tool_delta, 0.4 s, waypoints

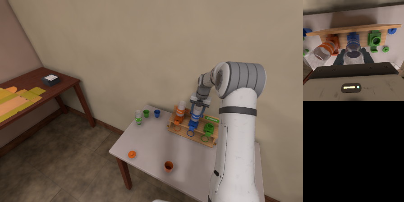R 288 615 619, 0 100 -1, 89 0 -45, 51. Base. Camera 856, 0 65 76, 100 0 0

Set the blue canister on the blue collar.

R500500501500500500514 B500500500
